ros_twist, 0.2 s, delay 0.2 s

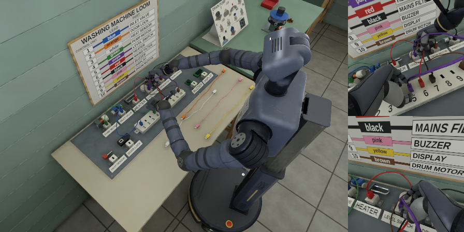R 709 -231 65, 17 55 -82, 96 -27 2, 14, tips 15 27 124, 15 69 125, 6 44 74, -10 40 66, -22 39 59. L 583 -93 65, -3 -34 -94, -97 24 -5, 17, tips 15 -25 124, 15 -69 125, 6 -44 77, -10 -40 68, -22 -39 59. Base. Camera 164 679 1194, 22 -54 -81, -91 -41 3

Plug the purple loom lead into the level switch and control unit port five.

right_twist: {linear: {x: -0.031, y: -0.109, z: 0.197}, angular: {x: -0.23, y: 0.02, z: 0.07}}
right_gripper: {position: 0.000}
right_thumb: {thumb_x: -0.001, thumb_y: -0.007, thumb_z: 0.003}
right_index: {index_x: -0.001, index_y: 0.010, index_z: 0.003}
right_middle: {middle_x: 0.000, middle_y: 0.000, middle_z: -0.012}
right_ring: {ring_x: 0.000, ring_y: 0.001, ring_z: -0.012}
right_little: {little_x: -0.002, little_y: -0.001, little_z: -0.007}
left_twist: {linear: {x: 0.002, y: 0.047, z: 0.123}, angular: {x: 0.00, y: 0.00, z: 0.00}}
left_gripper: {position: 0.016}
left_thumb: {thumb_x: 0.000, thumb_y: 0.000, thumb_z: 0.000}
left_index: {index_x: 0.000, index_y: 0.000, index_z: 0.000}
left_middle: {middle_x: 0.000, middle_y: 0.001, middle_z: -0.007}
left_ring: {ring_x: 0.000, ring_y: 0.001, ring_z: -0.011}
left_little: {little_x: 0.000, little_y: 0.000, little_z: 0.000}
cmd_vel: {linear: {x: 0.000, y: 0.000}, angular: {z: 0.00}}
